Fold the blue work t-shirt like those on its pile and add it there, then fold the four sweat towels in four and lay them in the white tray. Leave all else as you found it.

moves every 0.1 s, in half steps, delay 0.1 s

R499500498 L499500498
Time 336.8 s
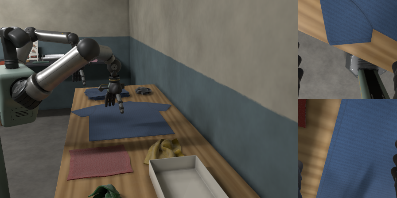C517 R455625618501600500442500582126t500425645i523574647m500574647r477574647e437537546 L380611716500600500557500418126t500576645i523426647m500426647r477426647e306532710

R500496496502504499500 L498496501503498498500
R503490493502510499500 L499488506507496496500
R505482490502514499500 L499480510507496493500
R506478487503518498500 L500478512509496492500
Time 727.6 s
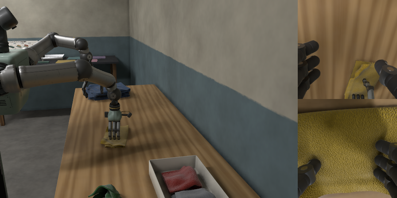C517 R454664614500600498502498400074t500454645i523546647m500546647r477545646e426561553 L413619671514599503597486520079t500549645i523452647m500452647r477452647e343540708

Rt500516498i500490499m500490499r500490499
Rt500510499i500492500r500492500
Rt500503500i500495500m500496500r500496500
Rt500494501i500501500m500501500r500502500
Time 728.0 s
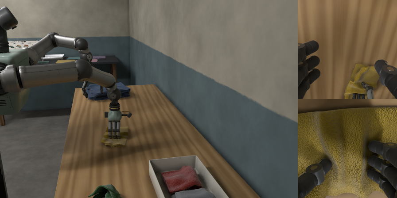C517 R454664614500600498502498400050t500469643i523537646m500537646r477536646e426561553 L413619671514599503597486520079t500549645i523452647m500452647r477452647e343540708

Rt500489502i500504501m500504501r500505501
Rt500488502m500505501r500506501
Rt500488501i500504501m500505501r500506501
Rt500490500i500504500
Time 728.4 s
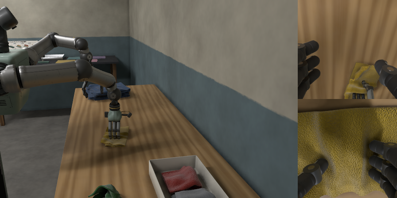C517 R454664614500600498502498400060t500462645i523539647m500539647r477539647e426561553 L413619671514599503597486520079t500549645i523452647m500452647r477452647e343540708

Rt500492500m500503500r500504500
Rt500499500i500499500m500499500r500499500
Rt500504500
Rt500511499i500495499m500495499r500495499
Rt500518498i500491499m500491499r500491499
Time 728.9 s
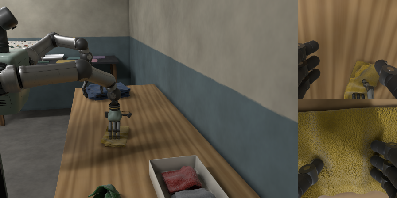C517 R454664614500600498502498400067t500456645i523541647m500541647r477541647e426561553 L413619671514599503597486520079t500549645i523452647m500452647r477452647e343540708

Rt500519497i500490499m500490499r500490499
Rt500516497i500490499m500490499r500490499
Rt500509499i500492500m500492500r500492500
R497506499t500503500
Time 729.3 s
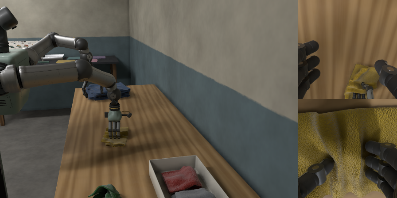C517 R454664614500600498502498400041t500473643i523532646m500532645r477532646e426561553 L413619671514599503597486520079t500549645i523452647m500452647r477452647e343540708

R497506499t500500502
Rt500499502i500497501m500497501
Rt500498501
Rt500496501i500499500m500500501r500500501
Rt500493501i500502500m500503500r500502500
